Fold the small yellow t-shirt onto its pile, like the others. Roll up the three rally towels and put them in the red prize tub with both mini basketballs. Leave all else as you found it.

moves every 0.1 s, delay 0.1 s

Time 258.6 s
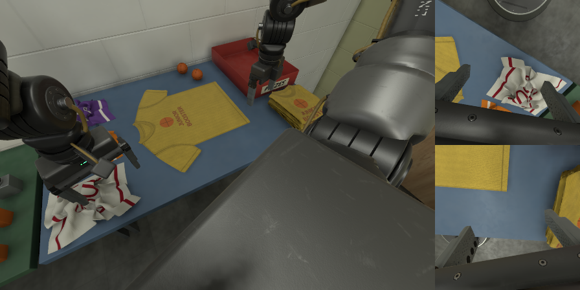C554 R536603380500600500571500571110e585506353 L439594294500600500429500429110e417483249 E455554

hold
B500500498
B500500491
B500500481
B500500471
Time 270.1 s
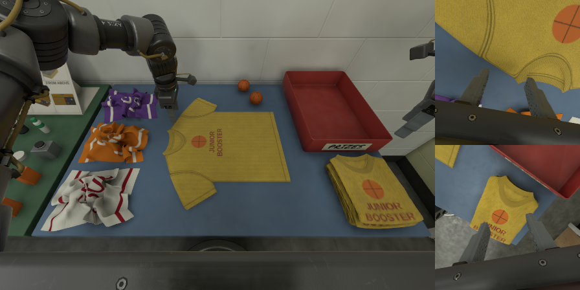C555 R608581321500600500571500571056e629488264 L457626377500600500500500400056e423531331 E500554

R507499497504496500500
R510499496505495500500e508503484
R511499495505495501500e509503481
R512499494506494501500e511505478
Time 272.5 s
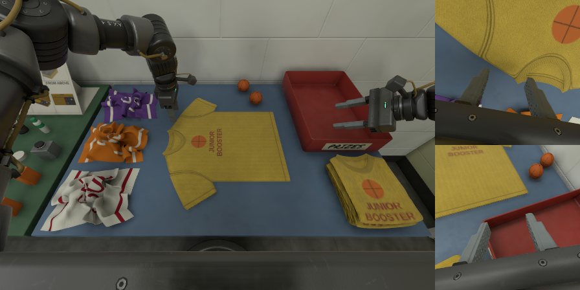C555 R583600355435563542520460590056e651563272 L457626377500600500500500400056e423531331 E500554

R427489536508482499500e467496568
R431488528506483496500e464486563
R438490519502485493500e462476556
R447494508498487490500e462469549
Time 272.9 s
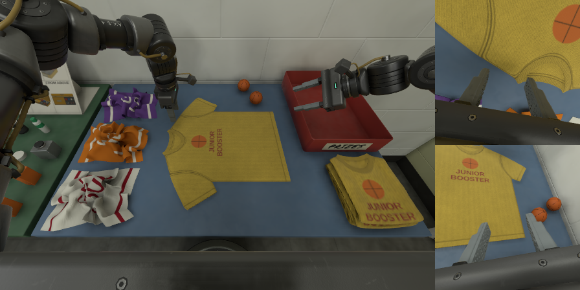C555 R554596368427561530496452588056e637558297 L457626377500600500500500400056e423531331 E500554

R458499500495490487500e464463541
R473503493491494484500e466458532
R487505489489498482500e467458525
R499505487487501480500e470457519
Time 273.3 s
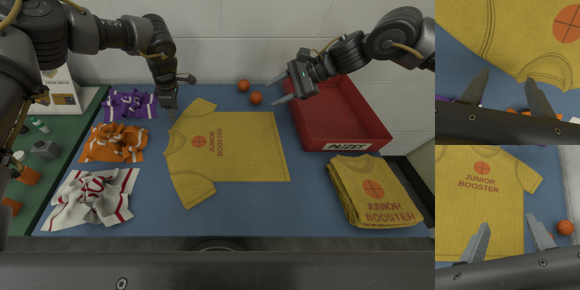C555 R539596368437576515477463590056e623542311 L457626377500600500500500400056e423531331 E500554

R509505486487505479500e471458514
R517502487489508478500e473458509
R523499489491510479500e475461505
R525495491492510480500e478465502
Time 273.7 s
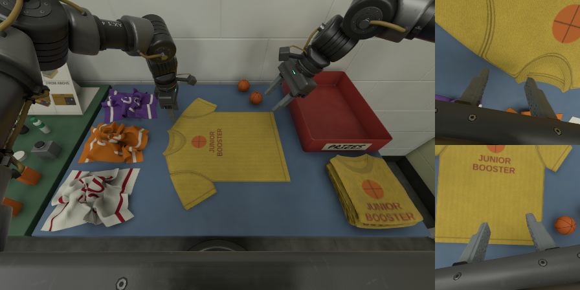C555 R543598363462592505477485596056e612526316 L457626377500600500500500400056e423531331 E500554

R526492493494511482500e479467500
R525490494495511483500e481469498
R524490495497510485500e484474497
R520490496498509488500e486479497
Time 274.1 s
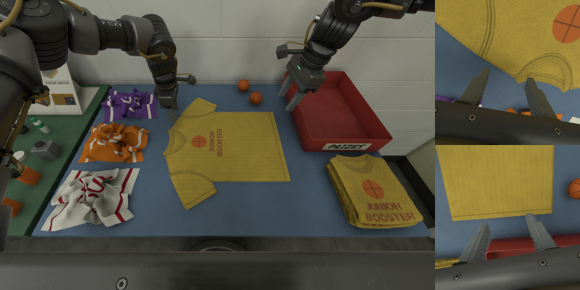C555 R554594360486599501490498599056e605514315 L457626377500600500500500400056e423531331 E500554

R517491497499507490500e489483497
R513492497499506492500e491487498
R508495498500504495500e494492499
R504497499
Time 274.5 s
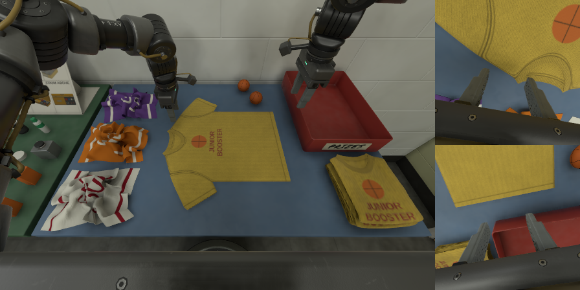C555 R560591359499600500499500600056e601509314 L457626377500600500500500400056e423531331 E500554

R502499500
hold
hold
hold
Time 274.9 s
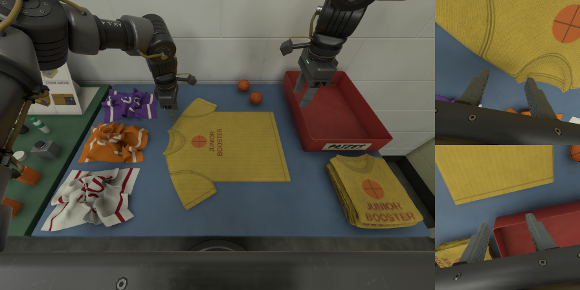C555 R561591359500600500500500600056e601508314 L457626377500600500500500400056e423531331 E500554

R497515509e491505507 L500503500
R494530519e484514515 L500506500
R493538524 L500508501
R493537523500500500500 L500509501
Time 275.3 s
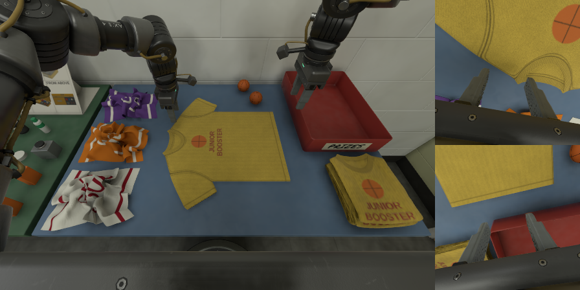C554 R559598364500600500500500600056e597513319 L457627378500600500500500400056e423532332 E500554

R494536520 L501508500
R496535516 L501507499
R496534514 L501507499
R496533513 L500508500
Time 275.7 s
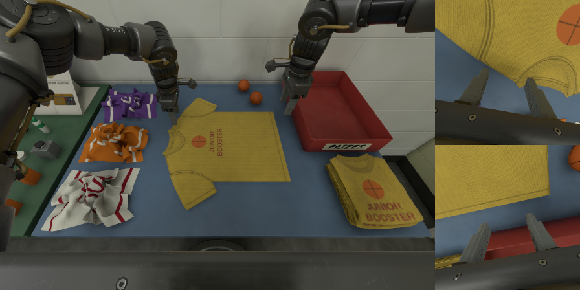C555 R557613371500600500500500600056e591523325 L457630378500600500500500400056e424534332 E500554

R496532511 L500508500
R498531509 L500508500
R498530507 L500508499
R498529506 L501508500
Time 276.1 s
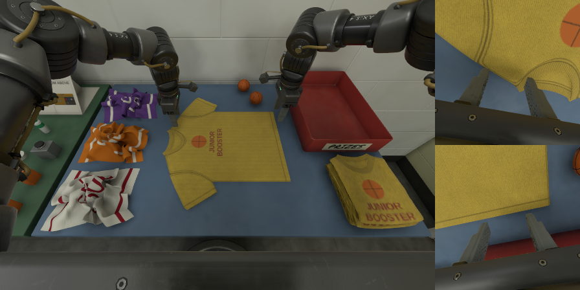C555 R556625375500600500500500600056e587533328 L457634377500600500500500400056e424537332 E500554

R499528504e493517505 L500508500
R499526503 L500507500
R499516501 L500504500
hold
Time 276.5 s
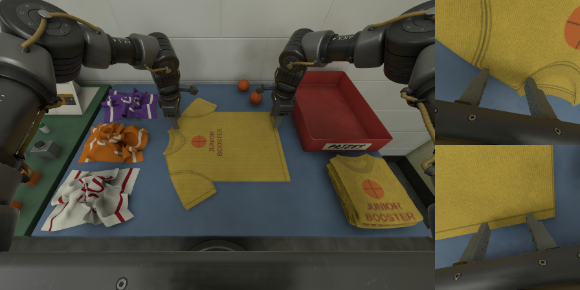C555 R555636377500600500500500600056e585539330 L457637377500600500500500400056e424539332 E500554

L500500499
hold
R500500500
hold
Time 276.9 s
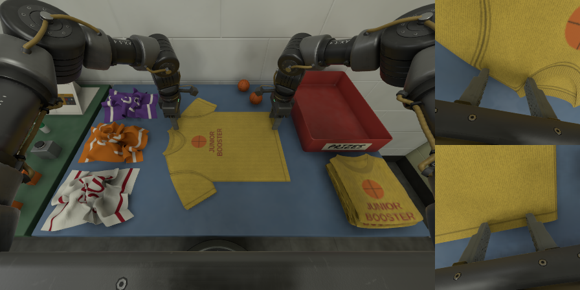C555 R555637377500600500500500600056e585539330 L457637377500600500500500400056e424539333 E500554

hold
R501503500 L502503500
R501506500 L503506500
R501508500e501510501 L504508500
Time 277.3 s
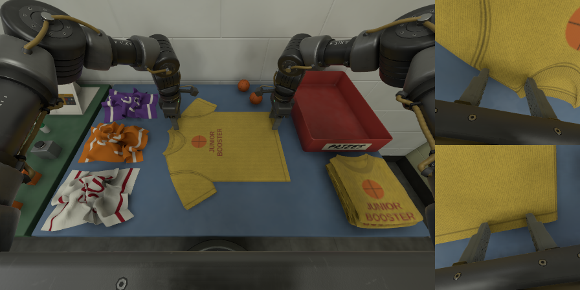C554 R556638377500600500500500600056e585540330 L458638378500600500500500400056e425540333 E500554

R500507500e501512501 L502507500
R501506500 L501506499
R500504500 L500504499
R500504499 L500504500
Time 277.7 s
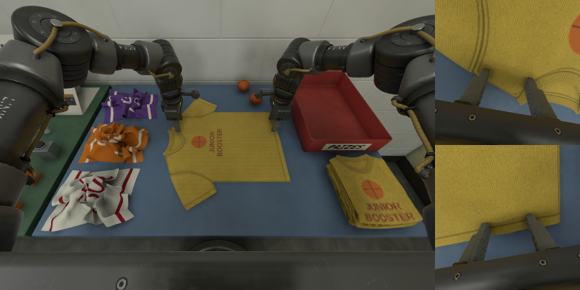C554 R556640378500600500500500600056e586544331 L458641378500600500500500400056e426541333 E500554

R500505500 L500505500e497506500
Le497506500
R500505500
hold
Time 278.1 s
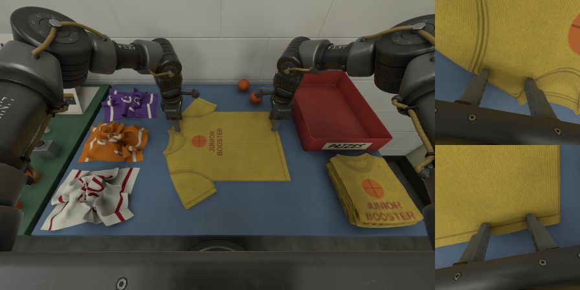C554 R556640378500600500500500600056e586543331 L458640378500600500500500400056e425542334 E500554

hold
R500504500 L500503501
R500502500499500500493 L500502501500500500493
hold
R500502500500500500493
hold
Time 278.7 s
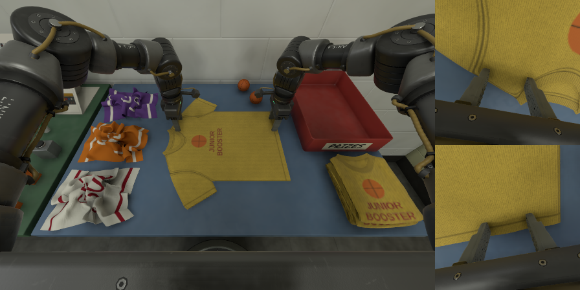C554 R556639378500600500500500600049e586543331 L458640378500600500499500400049e425541333 E500554

hold
hold
R500502500500500500493 L500502501500500500493
hold
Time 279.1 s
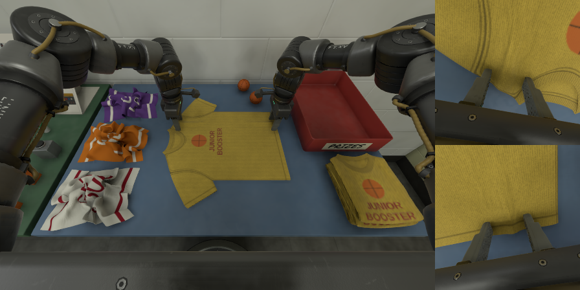C554 R556639378500600500500500600049e586543331 L458640378500600500499500400043e425542333 E500554

R500502500500500500493
hold
hold
hold
hold
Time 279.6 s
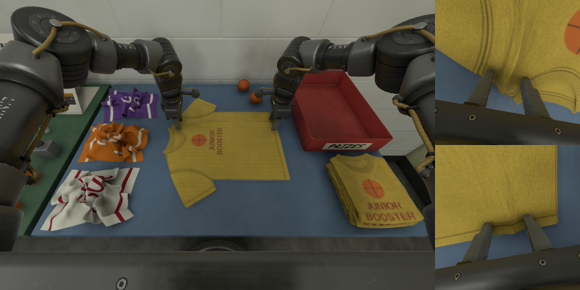C554 R556639378500600500501500600042e586543331 L458640378500600499499499400042e426542333 E500554

hold
R500502500499500500492 L500502500500500500493
hold
L500502501500500500493
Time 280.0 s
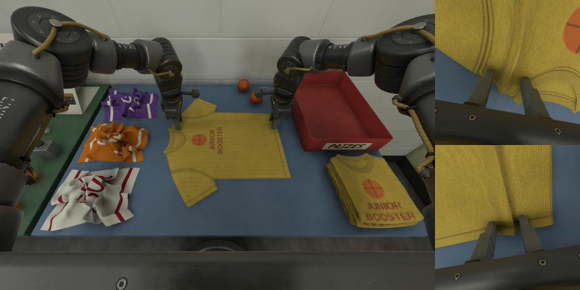C554 R556639378500600500501500600034e586543331 L458640377500600499499499400035e426541333 E500554

hold
R500502500500500500493 L500502501501500500493
hold
hold
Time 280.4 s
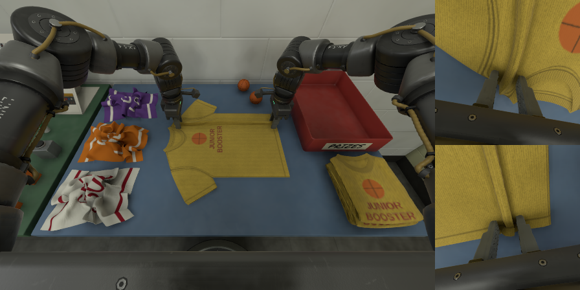C554 R556639378500600500501500600028e586543331 L458640378500600500499500400028e425541333 E500554

hold
R500502500500500500493 L500502500500500500492
hold
hold
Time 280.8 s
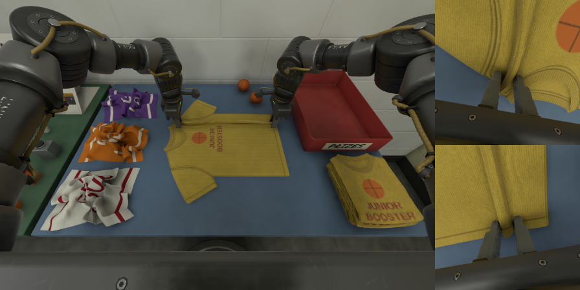C554 R556639378500600500501500600021e586543331 L458640378500600500499500400020e425541333 E500554

hold
R500502500500499500493 L500502501500500500493
hold
hold
hold
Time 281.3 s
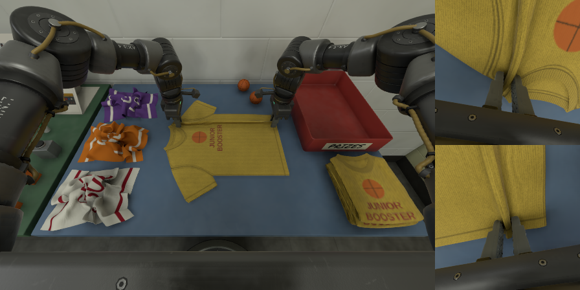C554 R556639378500600500500500600014e586543331 L458640378500600500499500400014e425541333 E500554

R500503500500500500494 L500502501500499500495
hold
L500502500500500500497
hold
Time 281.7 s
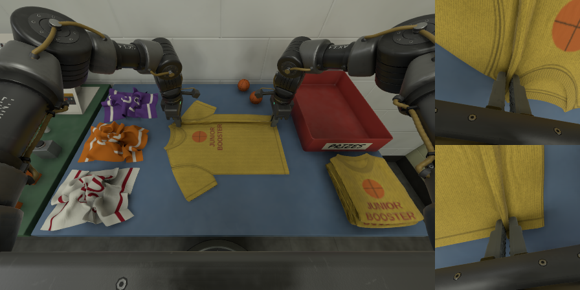C554 R556639377500600500500500600007e586543331 L459640378500600500500500400005e425542333 E500554

R500502500500500500495
hold
hold
L500502501500500500490
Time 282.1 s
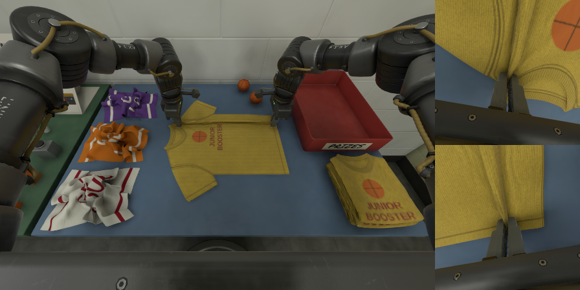C554 R556639377500600501500499600004e586543330 L459640378500600500499500400005e425541333 E500554

hold
hold
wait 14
R500496500 L499495500
R500489499 L499489499
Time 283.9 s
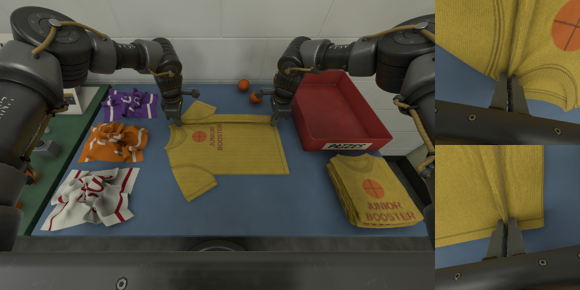C554 R556639377500600500500500600004e586542330 L458639377500600500499500400004e425541333 E500554

R500483497 L499483497
R500481495 L500481494
R501481493 L500479493
R501480493 L500480493
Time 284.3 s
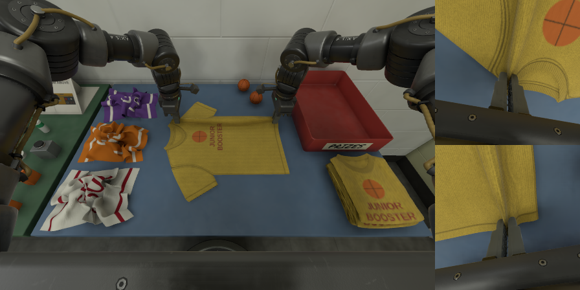C554 R556632376500600501500499600004e589538329 L458632376500600500499500400004e423536332 E500554

R500479491499500500500 L500479492
R500477488e507482495 L500478489
R500476484e510479493 L500476484
R500475481 L500475481
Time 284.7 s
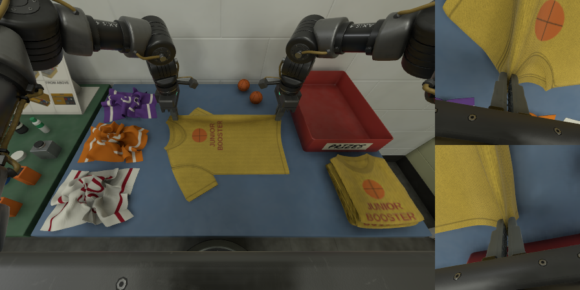C555 R556624371500600500500500600004e592531326 L458624371500600500499500400004e419529330 E500554

R500475478 L499474479
R501475478 L500476478
R500477478 L500477477
R500479477 L500479477
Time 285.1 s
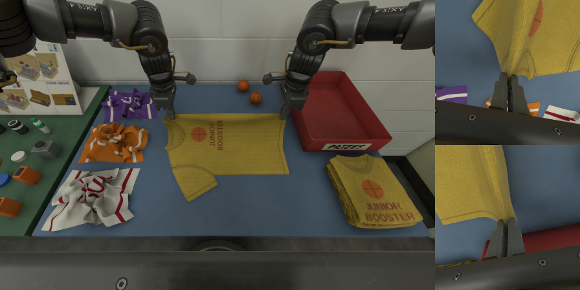C555 R556614362500600500500500600004e598524322 L458614363500600500499500400004e413522327 E500554

R500481478 L500481478
R500482479e508481489 L500483478
R500484479e505478488 L500483479
R500484478e506480488 L500484478
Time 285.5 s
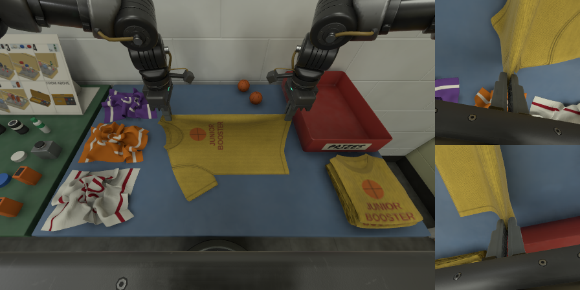C555 R556607354500600500500500600004e602517318 L458607354500600500499500400004e409516324 E500554

R500485477 L499485477
R500486476 L500487477
R500488476 L500488477
R500490478 L500489478
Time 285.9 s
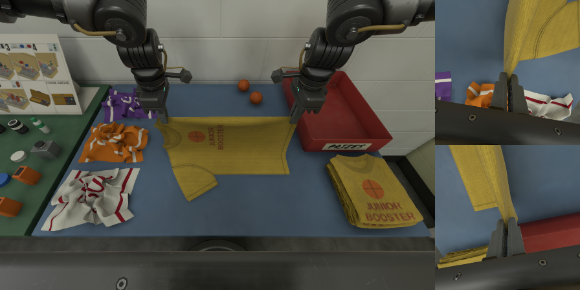C555 R556601344500600500500500600004e606512314 L458601345500600500499500400004e405512321 E500554

R500494486 L500494485
hold
L500500500
hold
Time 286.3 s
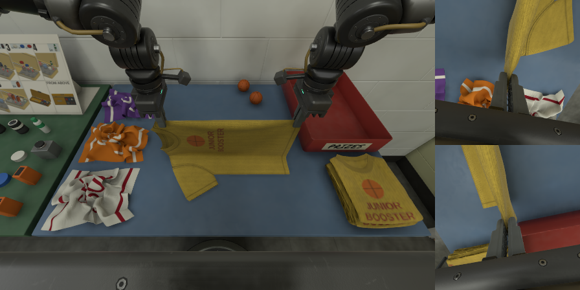C555 R556599341500600500500500600004e607511312 L458599341500600500499500400004e404511320 E500554

R500500500
hold
hold
hold
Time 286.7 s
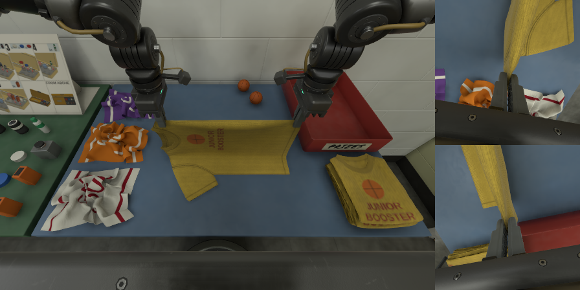C554 R556599341500600500500500600004e607511313 L458599341500600500499500400004e404511320 E500554

hold
hold
hold
hold
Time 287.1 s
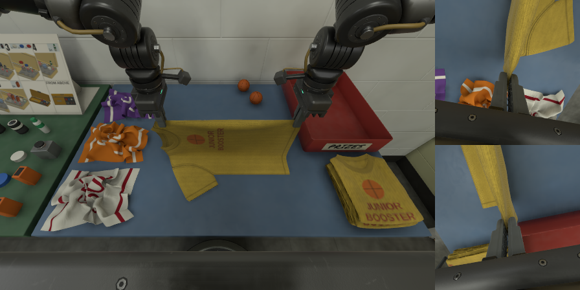C555 R556599341500600500500500600004e607511312 L458599341500600500499500400004e404511320 E500554

hold
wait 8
R500504501 L500504501
R500508502 L500508502
R500512504 L500512504
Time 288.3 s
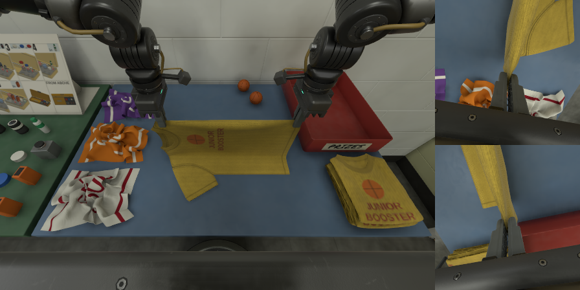C554 R556600341500600500500500600004e607512313 L458600342500600500500500400004e404512320 E500554

R500513507 L500513507
R500513510 L500514509
R500514512499500500500 L500514512499500500500
R500514515 L500515515
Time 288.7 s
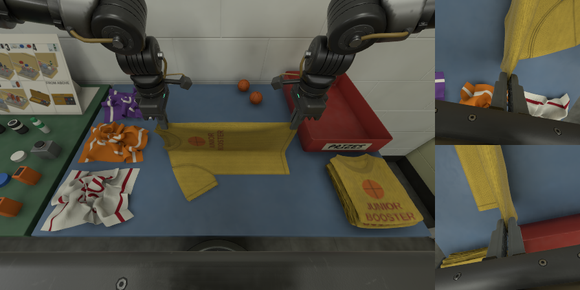C555 R556605344500600500500500600004e606516316 L458606344500600500499500400004e405516322 E500554

R500516517498500500500 L500515518498500500500
R500516519498500500500e487509510 L500516519498500500500
R500516519498500500500 L500516519498500500500
R500515519498500500500 L499516519498500500500
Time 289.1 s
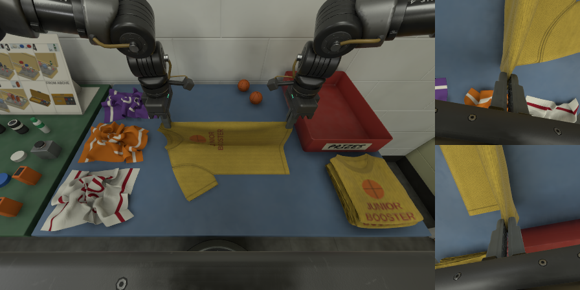C555 R556612351500600496500504600004e601520320 L458612351500600496499496400004e409521325 E500554

R500516518 L499516518
R500517518499500500500 L500517518499500500500
R500517518498500500500 L500517518499500500500
R500517518 L500516518499500500500
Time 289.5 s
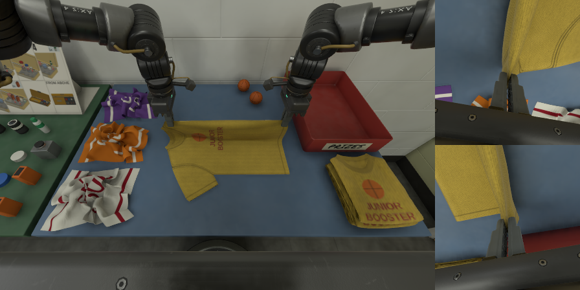C555 R556619359500600494500506600004e596526324 L458619359500600494499494400004e414526328 E500554

R500517518499500500500 L500517517498500500500
R500516517499500500500 L500516517
R500515517498500500500 L500515517499500500500
R500514517 L500514517499500500500
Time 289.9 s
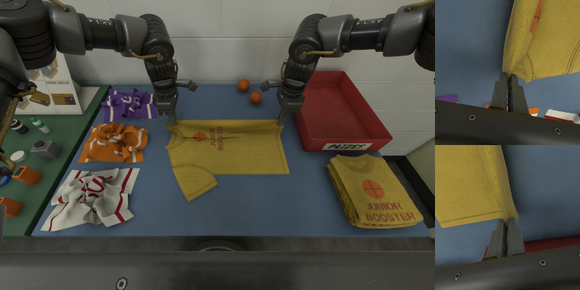C555 R556625366500600492500508600004e590531327 L458625366500600491499491400004e419532331 E500554

R500513516498500499500 L500514517498500500500
R500513516 L500513516
R500513516498500500500 L500512516499500500500
R500511515 L500511515499500500500
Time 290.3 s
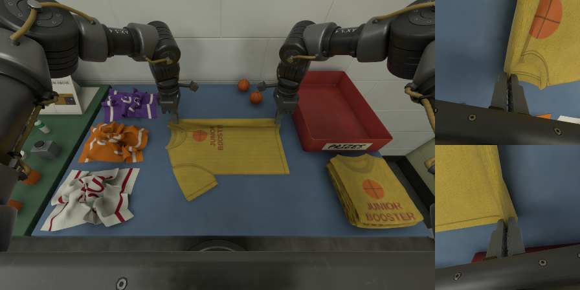C555 R556631372500599489500511599004e582537330 L458631373500599489499489401004e427537332 E500554

R500510514499500500500 L500510514
R500509512 L500509513499500500500
R500508511499500500500 L499508512499500500500
R500507511 L500508511
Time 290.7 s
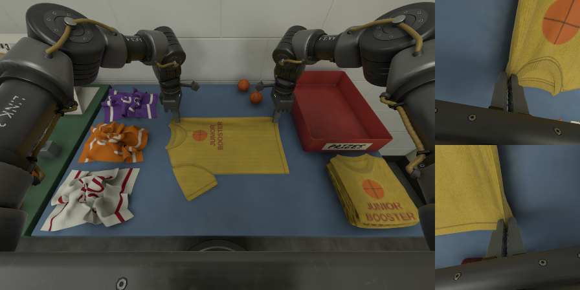C555 R556635378500599487500513599004e575542332 L458635378500599487499487401004e435543333 E500554

R500507510 L500506510
R500506509499501499500 L500506508499500501500e521517500
R500504508 L500504508
R500502505500500500500
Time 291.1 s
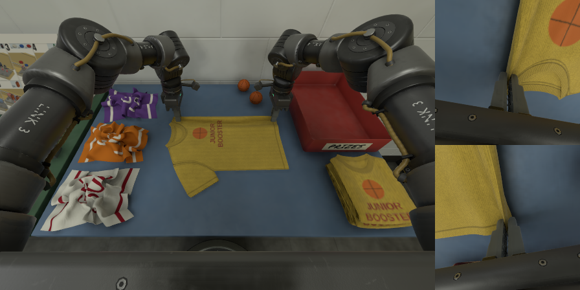C555 R556638382500599486501514599004e568546333 L458638382500599486500486401004e442549333 E500554

hold
L500500500
hold
R500500500
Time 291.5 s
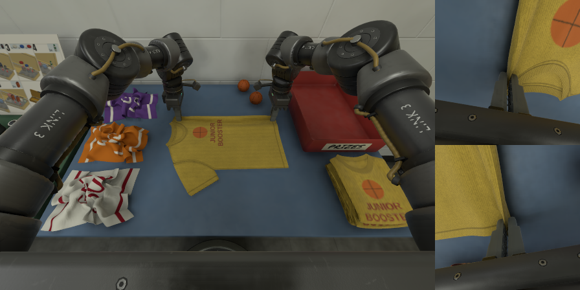C554 R556638383500599486500514599004e568547333 L458638383499599486500486401004e444550333 E500554

hold
hold
R500500500500500500510 L500499499500500500510
R500500500500500500509 L500499499500500500509
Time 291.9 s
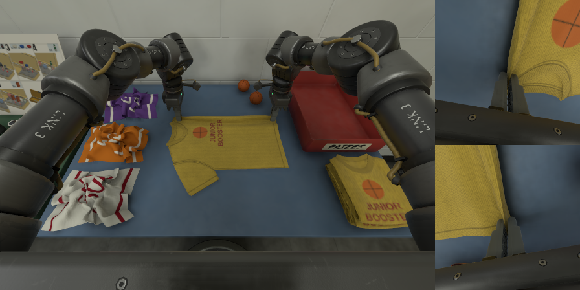C555 R556638383500599486500514599004e568547333 L458638383499599486500486401004e444550333 E500554

hold
L500500500
R500499499500500500512 L500499500500500499513
R500498499
